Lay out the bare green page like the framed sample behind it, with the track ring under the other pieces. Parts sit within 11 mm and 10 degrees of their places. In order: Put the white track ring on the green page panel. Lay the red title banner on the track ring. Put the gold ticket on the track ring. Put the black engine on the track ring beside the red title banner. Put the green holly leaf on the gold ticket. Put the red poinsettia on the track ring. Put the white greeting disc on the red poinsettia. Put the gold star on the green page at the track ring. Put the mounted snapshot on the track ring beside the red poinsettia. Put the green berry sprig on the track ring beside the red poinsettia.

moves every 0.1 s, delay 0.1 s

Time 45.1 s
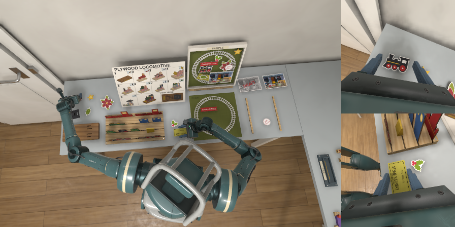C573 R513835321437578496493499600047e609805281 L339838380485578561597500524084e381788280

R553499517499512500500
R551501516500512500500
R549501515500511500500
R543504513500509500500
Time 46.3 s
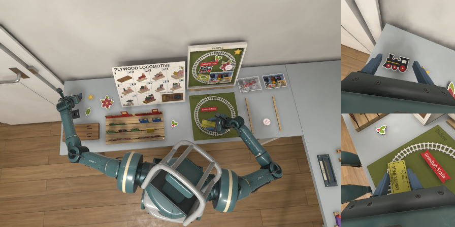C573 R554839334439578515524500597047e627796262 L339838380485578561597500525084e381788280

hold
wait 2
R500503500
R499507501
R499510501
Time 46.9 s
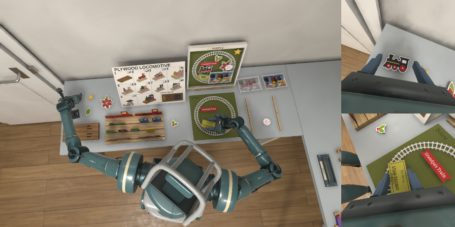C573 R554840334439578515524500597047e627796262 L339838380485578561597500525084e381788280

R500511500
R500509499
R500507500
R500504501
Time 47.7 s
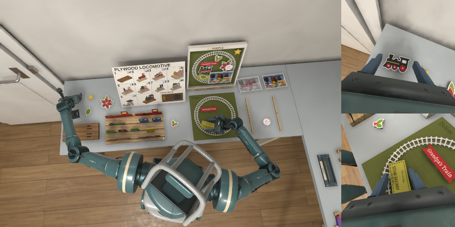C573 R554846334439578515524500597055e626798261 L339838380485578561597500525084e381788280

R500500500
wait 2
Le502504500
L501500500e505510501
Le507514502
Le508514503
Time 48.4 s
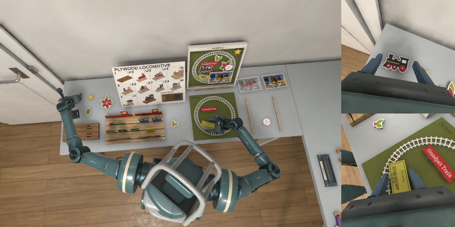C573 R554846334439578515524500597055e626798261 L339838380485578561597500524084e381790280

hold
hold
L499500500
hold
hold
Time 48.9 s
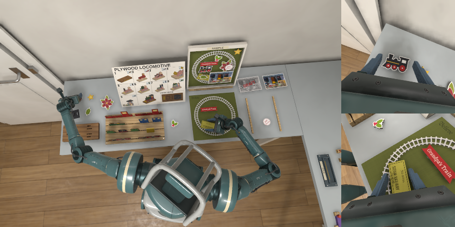C573 R554846334439578515524500597055e626798261 L339838380485578561597500525084e384793281

R500498500 L500501501
R502492500500501500500 L500504504
R507484501501502500500 L500509507
R522477502501505501500 L499513507
R537475502501508501500 L500515505
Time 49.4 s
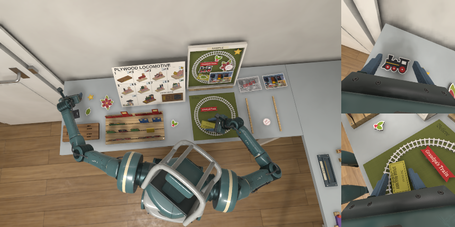C573 R555842334439578516525500597055e627797261 L339840382485578561597500525084e385794283

R548481503501511501500 L500513502500500501500
R553489504501512502500 L500512501
R556496505501513502500 L500508500
R557498505501513502500 L500505500500500500494
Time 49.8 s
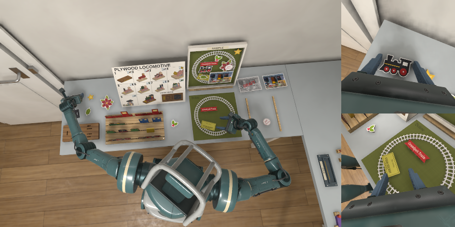C573 R574835336441576526539499592055e633788252 L339846383484578561597500524084e387796286

R557499504501514502500
R557500504501514501500
R557500504501514501500 L500500500500500500494
R557500504501514501500
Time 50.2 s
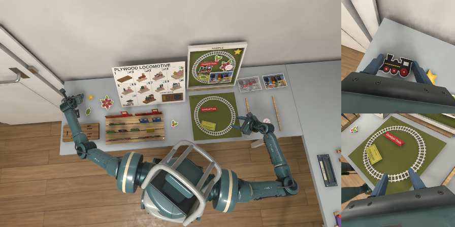C573 R598834338445575538556499583055e637781243 L339847383484578561597500524078e387796287

R557500504502515502500 L500500500500500500494
R557500505502515502500
R556502504501513501500
R553503504501512501500
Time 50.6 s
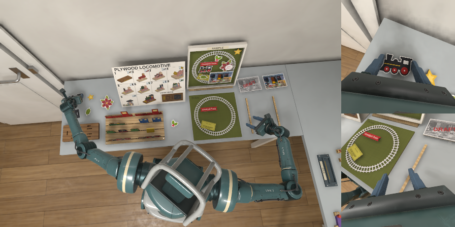C573 R622834339453572550572499569055e638777239 L339847383485578561597500524073e387796287

R547506504501511501500
R540508503501509501500
R532508502500506500500
R525508502500505500500
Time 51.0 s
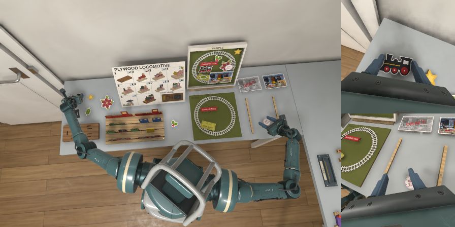C573 R642836341460571558582500557055e637780241 L339847383484578561597500524073e387796287

R517506502
R510504501500502500500
R505501500
R502501500
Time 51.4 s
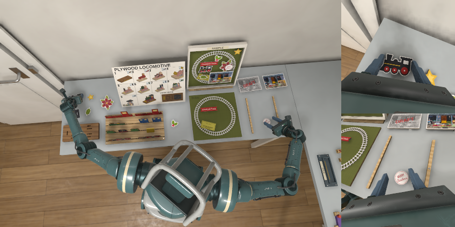C573 R650839342462571560585500553055e636783244 L339847383484578561597500524073e387796287

hold
hold
R500500500
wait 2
L501490500
L502479500
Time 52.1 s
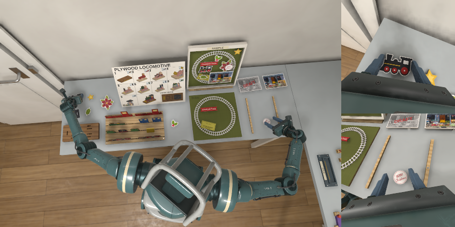C573 R650839342463571560585500553055e636783244 L339847383484578561597500524073e387796287

L504463499500501500500e490491490
L508454498
L517449496
L527454493500501499500
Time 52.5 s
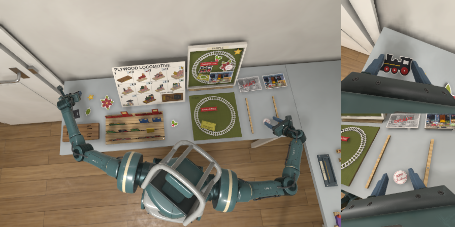C573 R650839342463571560585500553055e636783244 L340834383485578561597500524073e383792283

L537465489e491494477
L545474486e496503477
L551483483500501500500e501512478
L554489483500502500500
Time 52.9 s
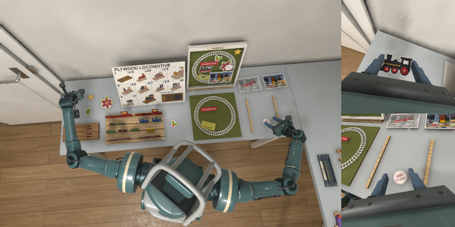C573 R651839342463571560585500553055e636783244 L355818379485578561597500523073e379789273

L554493483
L554495482500501499500
L555498482500501499500
L555499482500502499500
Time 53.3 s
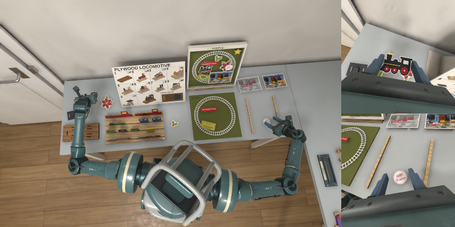C573 R651839342463571560585500553055e636783244 L377814371486577562598501521073e381794266

L554500483
L555501482
L555501483499502499500
L556500484
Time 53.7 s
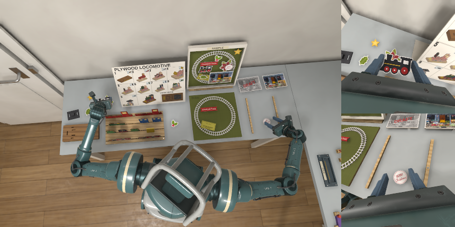C573 R650839342463571560585500553055e636783244 L399813364487577562598500520073e382798264

L555500486500502500500
L555500487
L556500488500502499500
L556500489
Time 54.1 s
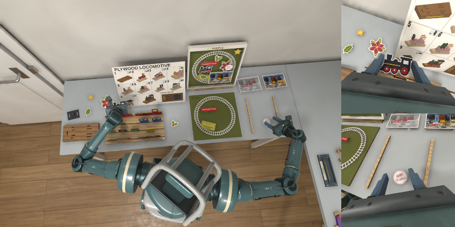C573 R650839342463571560585500553055e636783244 L422813357488577562598501518073e383797270

L556501490e522514541
L558501491499502499500e526510546
L557500492e529506548
L556500493500502500500e534503549
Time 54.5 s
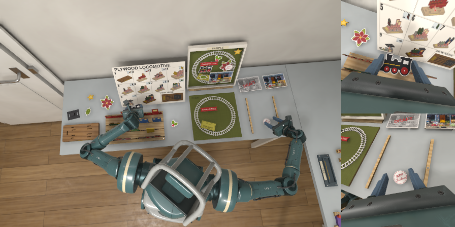C573 R651839342463571560585500553055e636783244 L446814353490578562599500516073e391802287

L557500495e539500549
L558501496500502500500e543496548
L558501497e545490546
L557501498499502500500e544480545
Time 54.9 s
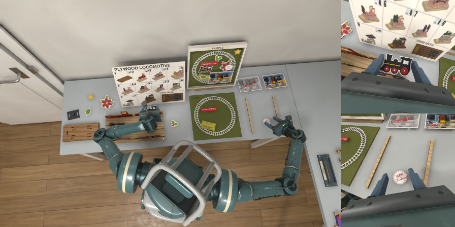C573 R651839342463571560585500553055e636783244 L470813351491577563599500515073e407802308

L557500500e545473542
L556500501500502500500e547474535
L557501502e550475529
L557501503499502499500e549471524
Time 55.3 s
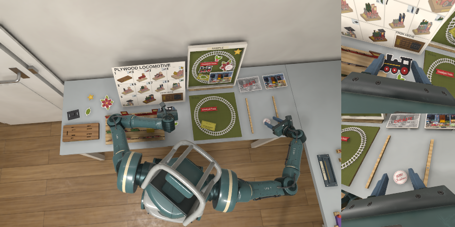C573 R651839342463571560585500553055e636783244 L493813351491577563599501513073e427793325

L557501503e550469519
L556502503e550468514
L556504503500502500500e551467509
L556506504e552468503
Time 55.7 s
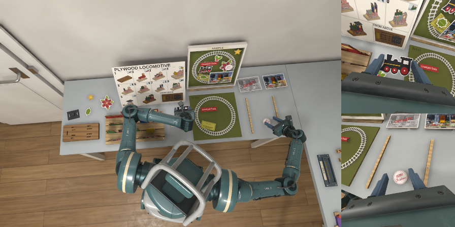C573 R651839342463571560585500553055e636783244 L517814352492578562599500512073e449780334

L556509504e551470498
L555513503500502499500e551487491
L550521503e546504486
L543529502
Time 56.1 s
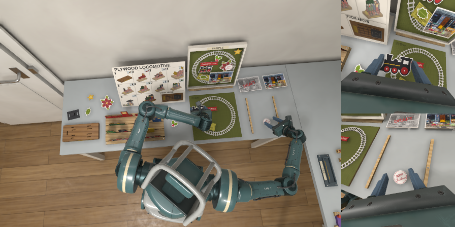C573 R651839342463571560585500553055e636783244 L540818354493577563599501510073e471769333

L530535501
L519537499500502499500
L509534498
L505527499
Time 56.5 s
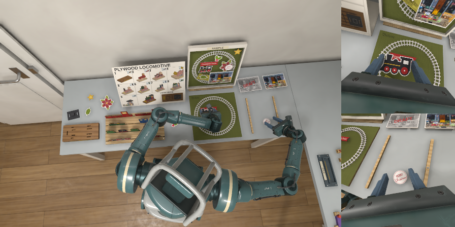C573 R651839342463571560585500553055e636783244 L554831354494577563600500509073e483776327

L503519500
L502513499
L501506499
hold
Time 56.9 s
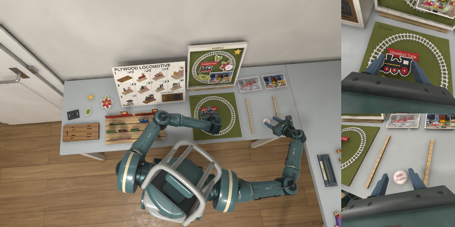C573 R651839342463571560585500553055e636783244 L555840354495578563600500508073e485780324

L500501500
hold
hold
hold
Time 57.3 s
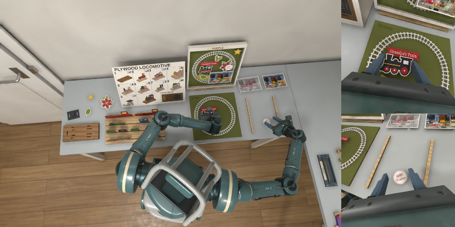C573 R651839342463571560585500553055e636783244 L556840354495578563600500508073e485781324

L500504499
L499507499
L499510499
L500510500
L500509499
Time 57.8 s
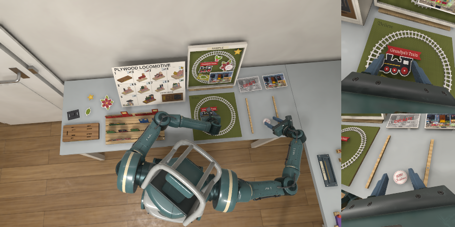C573 R651839342463571560585500553055e636783244 L555843354495578563600500508073e485782324

L500507499
L500504500
L500503500500500500510
L500502500500500500508
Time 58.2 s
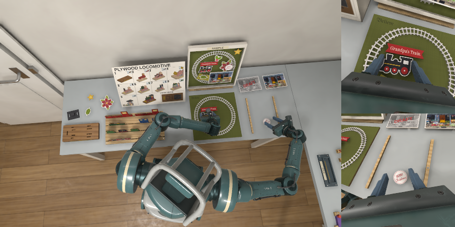C573 R650839342463571560585500553055e636783244 L555846354495578563600500508073e486783323

hold
hold
hold
hold
L499491501
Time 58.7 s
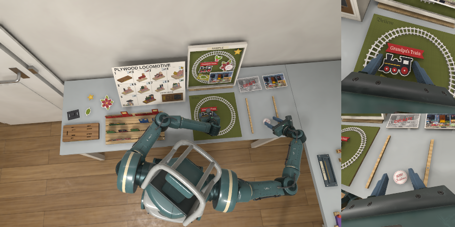C573 R651839342463571560585500553055e636783244 L555846353495577563600500508081e486784323

L499479500500501500500
L497463500500503499500
L493454500501505499503
L484450501501506500500
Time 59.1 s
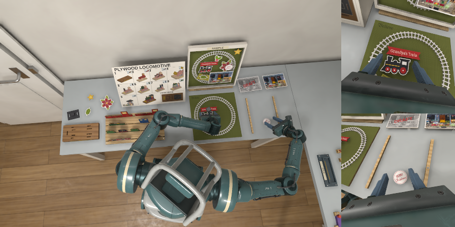C573 R651839342463571560585500553055e636783244 L555838353496578563600500506081e484779325

L475454500501507500500
L463464500501507500500
L453475500501507500500
L447485500501507499500
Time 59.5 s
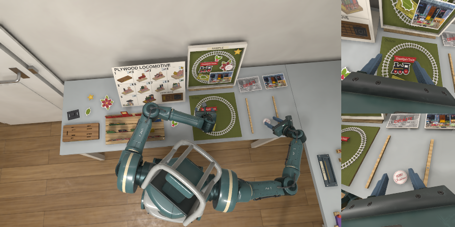C573 R651839342463571560585500553055e636783244 L545819353503576565600499496084e470769333

L445491500501508499503
L444495500502508500500e434491501
L445498499502508500500e434491495
Re501497500 L445500499501508500500e433493488
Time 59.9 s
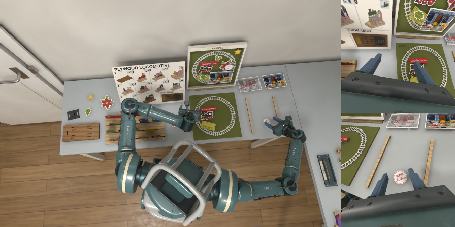C573 R650839342463571560585500553055e636783244 L525814354511575565599498486087e444765336

L444500500501508500503e430494480
L445500500501509499500
L445501499501509499500
L445500499502508500500
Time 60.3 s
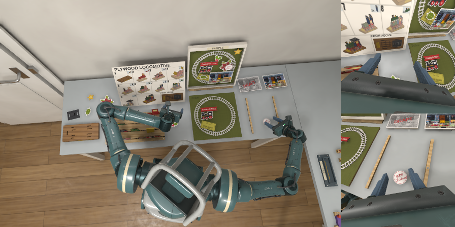C573 R650839342463571560585500553055e636782244 L499814353521573565596497472090e414763328

L444500500502508500500
L444500500502509499500
L444500500501509499503
L444500500501509499500
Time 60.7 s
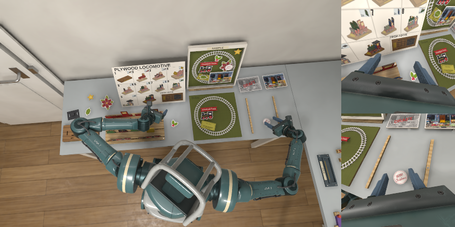C573 R650839342463571560585500553055e636782244 L476814353530571564592497460090e387762305

L445500501502509499500
L444500500502509500500
L445500500502509500500
L445500500502508500500e495500447
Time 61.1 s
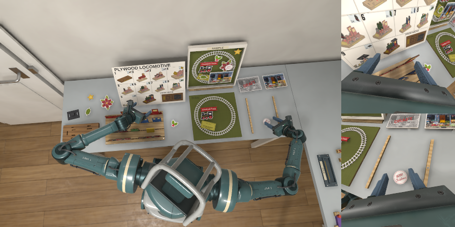C573 R650839342463571560585500553055e636782244 L453814353539569560585497448093e374761275

L446500500502508500500e497501457
L446500501502508500500e500503466
L445500501502509500500e501505474
L445501502502509499500e501507482
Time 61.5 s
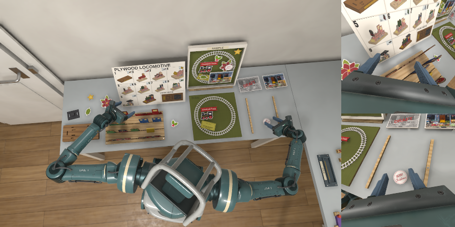C573 R651839342463571560585500553055e636782244 L430814353546568557579498439093e372761256

L445501503502509499500e501508490
L446500505501509500500e500508501
L448500509501508500500e500507511
L455501521501508500500
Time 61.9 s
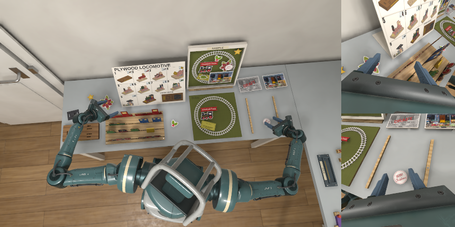C573 R651839342463571560585500553055e637782244 L407814354554565553571498429093e372764251

L465504533502507500500
L479519535501507500500
L490532531501506500500
L496540520501504501500
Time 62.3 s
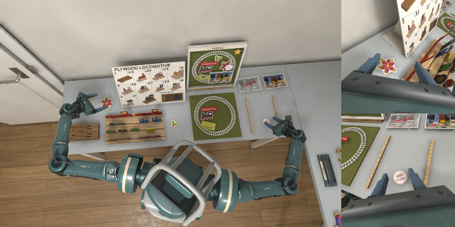C573 R651839342463571560585500553055e636782244 L393816365561563548562499422093e372763267

L498540511501502501500
L499535505e508505522
L499529503e506508517
L500521502e505507512
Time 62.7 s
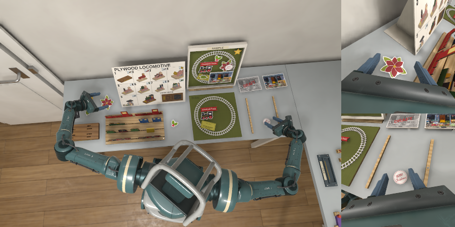C573 R651839342463571560585500553055e636782244 L392832371563563546559500419093e376762283

L500512502e503504508
L500506501
L500503500
hold
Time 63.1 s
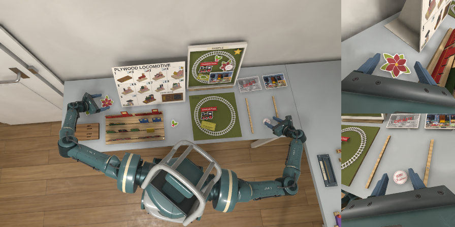C573 R651839342463571560585500553055e636782244 L391838372563563546559500419093e377764287

hold
hold
L503504503
L506508505
L507512505500501500500
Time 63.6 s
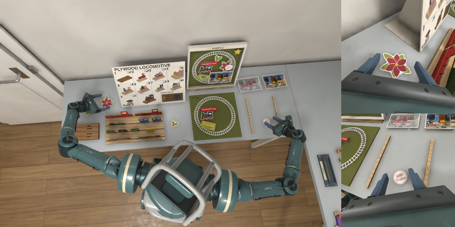C573 R650839342463571560585500553055e636782244 L392839372563563546559500419093e377764287

L505513504
L503513502
L500512501
L500508500
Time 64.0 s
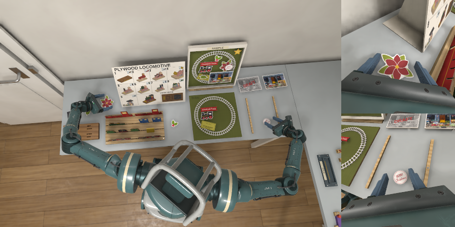C573 R651839342463571560585500553055e636782244 L394844374563563546558500419093e379766291

L500505500
hold
hold
hold
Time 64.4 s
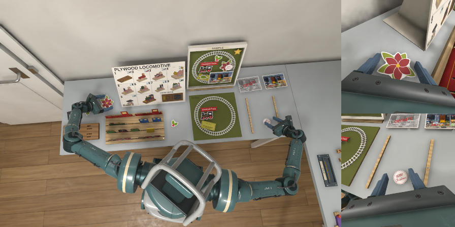C573 R651839342463571560585500553055e636782244 L394847374563563546558500419093e380767293

L500500500500500500494
hold
hold
L500500500500500501494
hold
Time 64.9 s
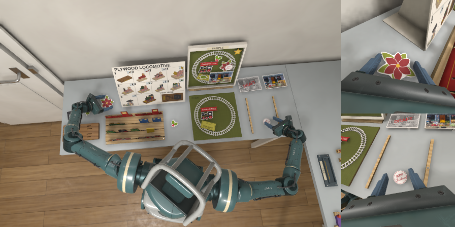C573 R651839342463571560585500553055e636782244 L394847374563563546558500419083e380767293

L500500500500500500494
hold
L500501500500500500494
hold
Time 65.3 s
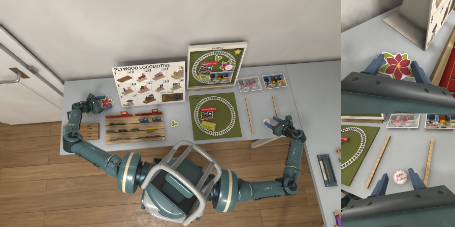C573 R651839342463571560585500553055e636782244 L394847374563563546558500419071e380767292

L500500500500500500494
hold
L500502499499500500494
hold
L500502499499500500494
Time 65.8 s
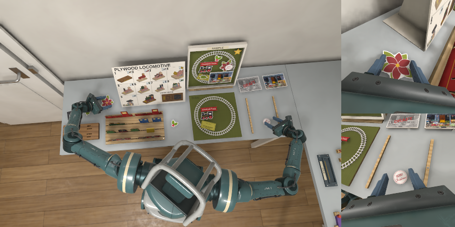C573 R651839342463571560585500553055e636782244 L394846374563563546559500419065e380767292

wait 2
L500493499
L500480498
L500463497
L501450496
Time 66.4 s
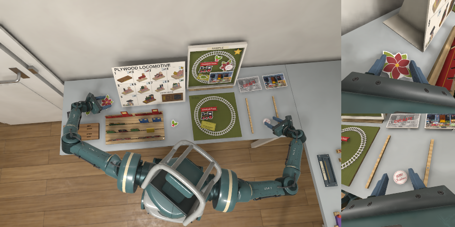C573 R650839342463571560585500553055e636782244 L394843374563563545559500419064e379765290

L501444492501501499494
L502446487500501499494
L503461483500501500494
L503482488500501500494
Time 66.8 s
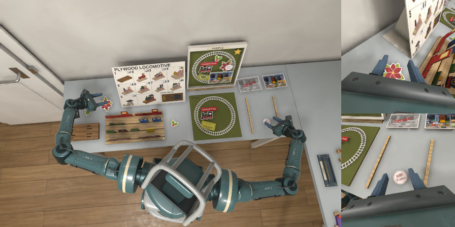C573 R651839342463571560585500553055e636782244 L394821370563563545558500418054e374762276

L501497496500501500494
L501502500500500500494
L500501500500500500500
L500500500500500499494
